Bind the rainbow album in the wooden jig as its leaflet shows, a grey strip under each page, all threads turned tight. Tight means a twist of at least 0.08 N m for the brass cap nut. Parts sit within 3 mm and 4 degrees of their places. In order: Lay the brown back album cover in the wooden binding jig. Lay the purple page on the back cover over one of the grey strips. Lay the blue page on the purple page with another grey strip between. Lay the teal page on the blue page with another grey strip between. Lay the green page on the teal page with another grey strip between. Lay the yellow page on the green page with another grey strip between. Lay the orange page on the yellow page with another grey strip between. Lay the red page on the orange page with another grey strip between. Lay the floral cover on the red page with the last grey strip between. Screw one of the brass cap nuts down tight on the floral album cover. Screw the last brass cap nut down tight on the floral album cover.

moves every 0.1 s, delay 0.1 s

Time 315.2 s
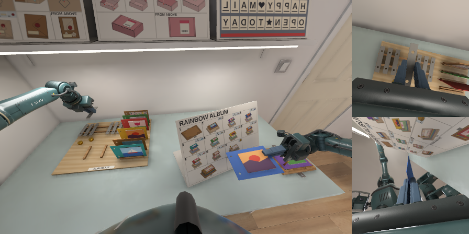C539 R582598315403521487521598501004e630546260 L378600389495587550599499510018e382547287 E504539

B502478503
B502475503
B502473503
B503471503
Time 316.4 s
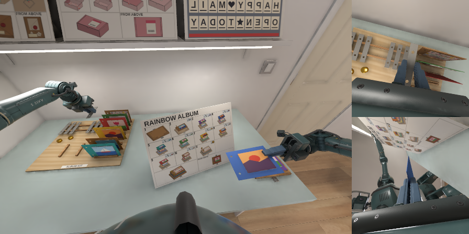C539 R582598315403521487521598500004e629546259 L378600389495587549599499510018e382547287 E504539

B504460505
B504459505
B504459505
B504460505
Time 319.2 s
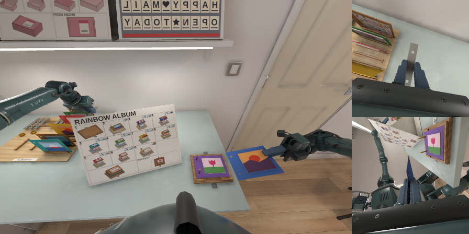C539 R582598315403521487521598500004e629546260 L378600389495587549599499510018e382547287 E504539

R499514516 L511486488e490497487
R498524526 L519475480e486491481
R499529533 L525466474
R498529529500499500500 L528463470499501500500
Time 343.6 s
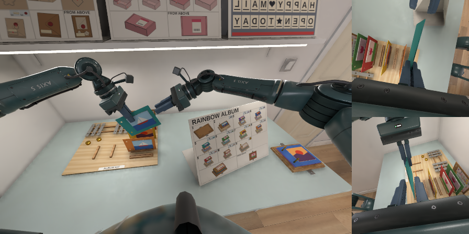C539 R478569345413548488488502599021e583535304 L456577343539592504511500401003e382538288 E504539

R483509495
R485508497
R487507498
R492504500
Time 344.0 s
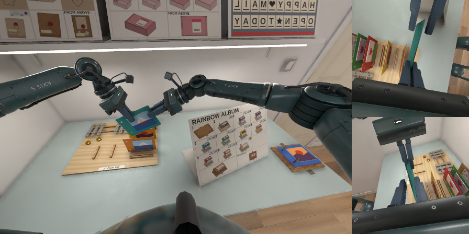C539 R472572344413548488487503599021e578537305 L456577343539592504511500401003e382538288 E504539

R496502500
hold
hold
R501499500500500500480
hold
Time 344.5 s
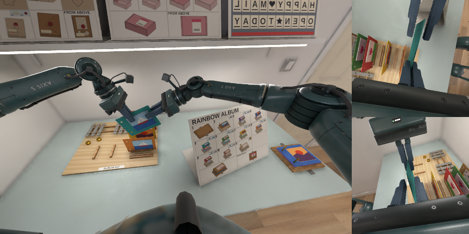C539 R471573344413548488488503599020e578537306 L456577343539592504511500401003e382538288 E504539

R500500500
hold
hold
R500500500
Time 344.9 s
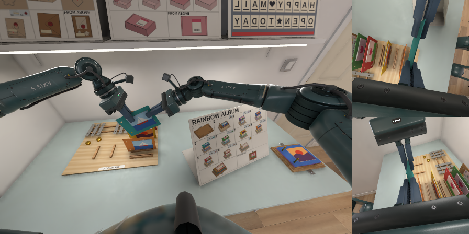C539 R471573344413548488488503599004e578537306 L456577343539592504511500401003e382538288 E504539

hold
hold
L500499500500500500518
hold
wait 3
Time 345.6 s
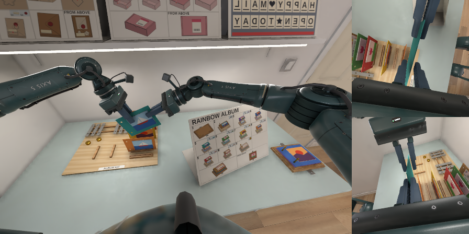C539 R471573344413548488487503599004e578537306 L456577343539592504511500401021e382538288 E504539

hold
L499497499
L496492499
L492486500500499500500
L487483500500498500500
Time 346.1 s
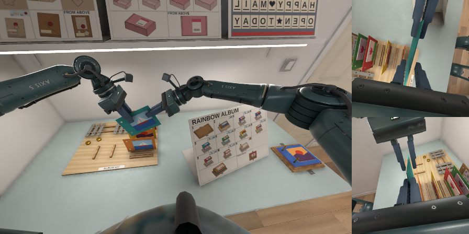C539 R471573344413548488488503599004e578537306 L455575343539592504511500401021e382537287 E504539

R504498497498500500500 L481490501501494500500
R511494493496501500500 L476505503501488499500
R522487486492503501500e525489491 L472519505501483499500
R533480478487505501500 L469527507501482499500
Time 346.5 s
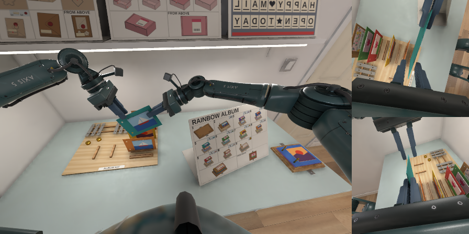C539 R474571342413548487489507599004e583535304 L447573344539592510524501403022e377538280 E504539

R541475472483505501500 L467530510501481499500
R543475471482504500500 L469530512501480499500
R543475472482505500500 L469529516501480500500
R543476472482505501500 L469527519501480500500
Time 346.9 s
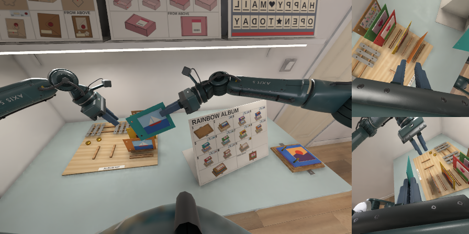C539 R490561331411544484498530595004e601529293 L433586348536591522550501413021e373542273 E504539

R544481475482506501500e537493467 L469525522502480499500
R545489478482506500500e534497466 L470525524502480499500
R546499483482505500500e530502467 L469525525501480500500
R546510488482505501500 L470524525501480500500e502503504
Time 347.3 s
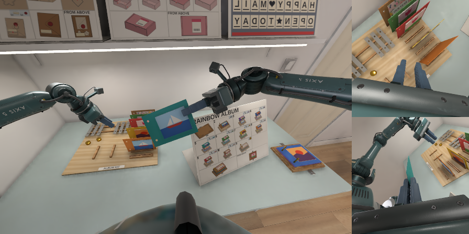C539 R509554321409538482506553585004e616528279 L420596358529590533573501432021e372544272 E504539

R546519492482506501500 L470525525502480499500e503502506
R547526495482506500500 L469524525502480499500
R547530497482506500500 L469525524502480499500
R547531498482506500500 L469525524502480500500
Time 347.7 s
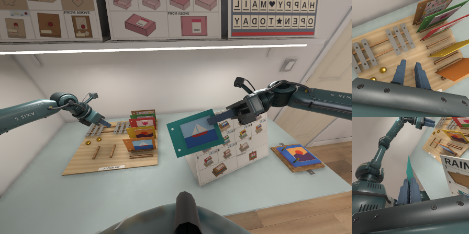C539 R526561318408533481511571570004e623532270 L408606367521589541588501452021e373545274 E504539

R546531497483505500500 L469524524501480500500
R546531497483505501500 L469524524501481499500
R547531497482506501500 L469525524502481499500
R547531498482506500500 L469525524502480500500
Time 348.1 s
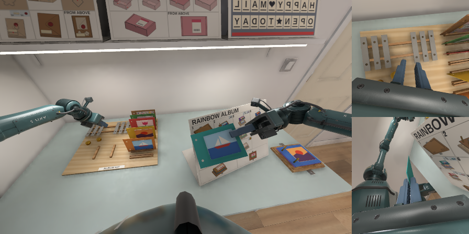C539 R546574316406527481515586548004e628539261 L395616377510588547598500479021e377549280 E504539

R546531498483506500500e503507493 L471522522501481500500
R546531498483506500500e501505497 L476519518501484499500
R545530498483506500500 L483513513501489499500
R542528498484505500500 L491507508501494500500
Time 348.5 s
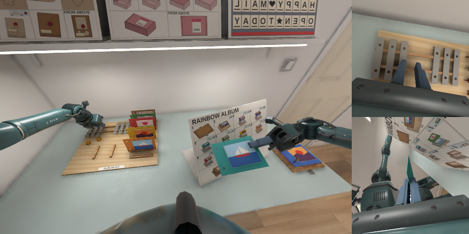C539 R569589315404521484518596519004e630543257 L382626387498587550600498508021e385555288 E504539

R534523498487504500500 L497503504
R524516499491503500500 L499501501
R513509500495502500500
R505504500
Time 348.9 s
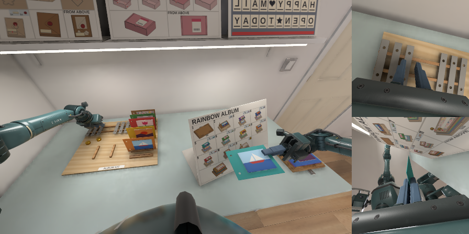C539 R582597314403518487518598501004e629546259 L380627388496587550599499511021e386556289 E504539

hold
hold
L499502500
L498505500
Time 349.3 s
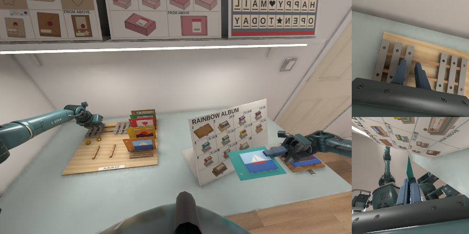C539 R583598314403519487519598500004e629546259 L380627388496586550599499511021e386556289 E504539

L497508499
L497510499
L498511499
L499509500
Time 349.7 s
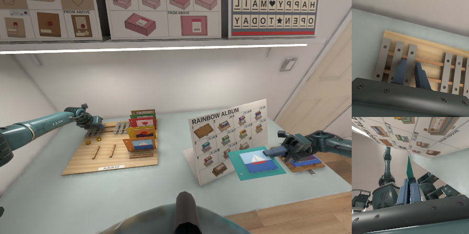C539 R583598314403519487519598501004e629546259 L379631388496587550599499511021e387558290 E504539

L500505500
hold
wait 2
L500500500500500500487
hold
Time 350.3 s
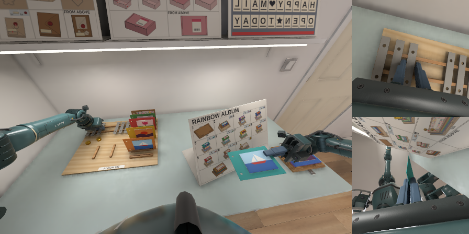C539 R583598314403519487519598501004e629546259 L379633388496586550599499511021e387559290 E504539

hold
hold
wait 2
L500498500
L500494500
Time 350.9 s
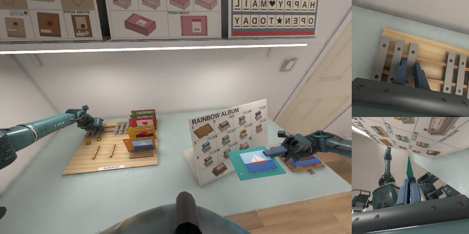C539 R583598314403519487519598501004e629546259 L379633388496586550599499511018e387559290 E504539

L499485500
L499475500
L500462500
L501452500
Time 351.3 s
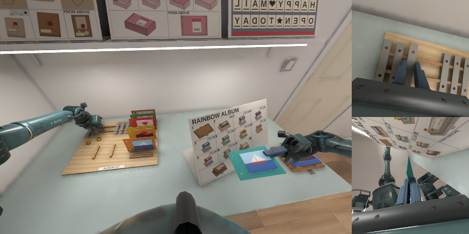C539 R583598314403519487519598501004e629546259 L378627388496586550599499511018e385556289 E504539

L501448500e491475495
L500451500
L500462500
L500475500
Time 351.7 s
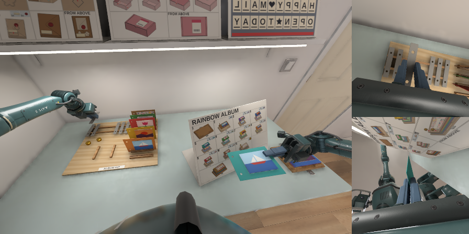C539 R583599314403518487519598501004e629546260 L378604388496586550599499511018e381546286 E504539

L500487501
L500495501
hold
L500500500
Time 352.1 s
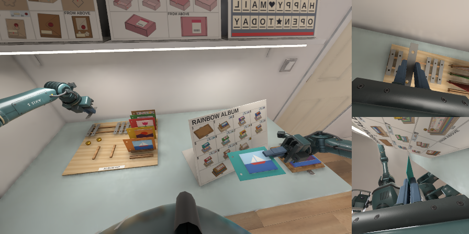C539 R583599314403519487519598501004e629546260 L379599388496586550599499511018e381545285 E504539

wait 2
B500499500
B500497500
B501495501
B501492501
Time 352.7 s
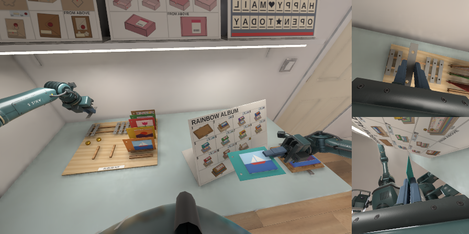C539 R583598314403519487519598501004e629546260 L379600388496586550599498511018e380545285 E504539

B501489501
B501486502
B502484502
B502481502
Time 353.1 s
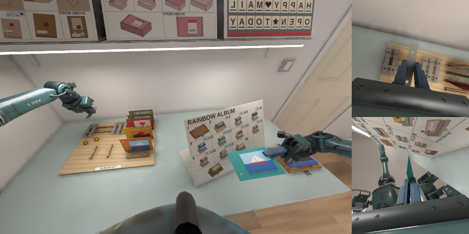C539 R583598314403519487519598501004e628546259 L379599388496586550599498511018e380545286 E504539

B502478503
B502476503
B503474503
B503472503
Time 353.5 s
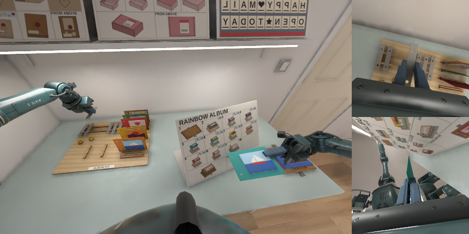C539 R583598314403519487519598501004e629546260 L379599388496586550599498511018e381545286 E504539

B503470504
B503468504
B504466504
B504465505
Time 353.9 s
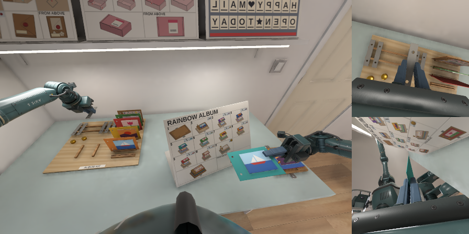C539 R583598314403519487519598501004e627546259 L379599388496586550599498511018e379545286 E504539

B504464505
B504463505
B504461505
B504460505
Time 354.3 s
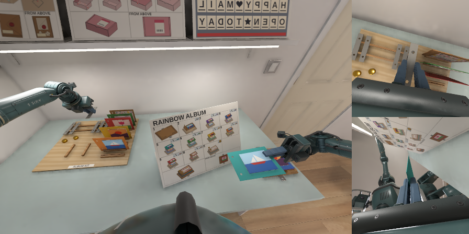C539 R583598314403519487519598501004e629546260 L379600388496586550599498511018e381545285 E504539

B504460505
B504460505
B504459505
B505459505
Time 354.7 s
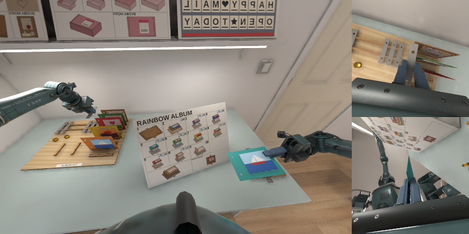C539 R583598314403519487519598501004e627546259 L379600388496586550599498511018e379545286 E504539

B505459505
B504460505
B504461505
B504461505
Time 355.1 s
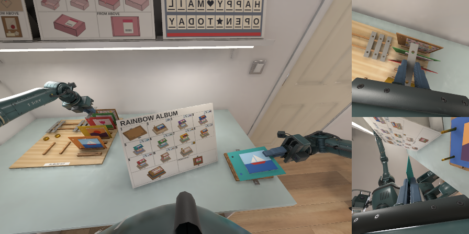C539 R583598314403519487519598501004e629546260 L379599388496586550599499511018e380545285 E504539

B504462504
B504464504
B504465504
B503466505
